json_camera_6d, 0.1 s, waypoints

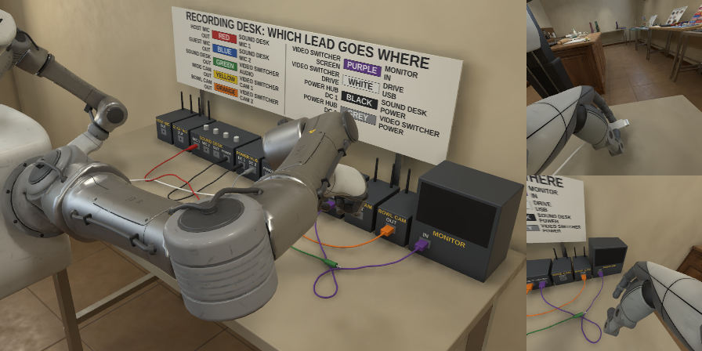R 138 63 1016, -6 62 79, 99 -5 11, 10, tips 17 32 122, 18 69 124, 7 47 80, -11 43 71. L -589 -11 1612, -37 71 60, 51 -39 77, 2, tips 18 -38 122, 19 -64 123, 7 -48 68, -11 -47 60. Base. Camera 1609, 0 -89 -45
{"right": {"position": [0.138, 0.063, 1.016], "rotation": [-0.111, -0.787, 0.607, 0.992, -0.052, 0.113], "gripper": 0.010, "thumb": [0.017, 0.032, 0.122], "index": [0.018, 0.069, 0.124], "middle": [0.007, 0.047, 0.080], "ring": [-0.011, 0.043, 0.071]}, "left": {"position": [-0.589, -0.011, 1.612], "rotation": [-0.776, -0.592, 0.219, 0.512, -0.386, 0.767], "gripper": 0.002, "thumb": [0.018, -0.038, 0.122], "index": [0.019, -0.064, 0.123], "middle": [0.007, -0.048, 0.068], "ring": [-0.011, -0.047, 0.060]}, "base": [0.000, 0.000, 0.000]}

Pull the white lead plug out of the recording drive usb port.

{"right": {"position": [0.138, 0.063, 1.016], "rotation": [-0.099, -0.785, 0.611, 0.993, -0.043, 0.105], "gripper": 0.011, "thumb": [0.017, 0.032, 0.122], "index": [0.018, 0.069, 0.124], "middle": [0.007, 0.047, 0.080], "ring": [-0.011, 0.043, 0.072]}, "left": {"position": [-0.634, -0.016, 1.637], "rotation": [-0.809, -0.564, 0.164, 0.445, -0.407, 0.797], "gripper": 0.000, "thumb": [0.018, -0.058, 0.114], "index": [0.023, -0.045, 0.112], "middle": [0.007, -0.048, 0.068], "ring": [-0.011, -0.046, 0.060]}, "base": [0.000, -0.001, 0.000]}
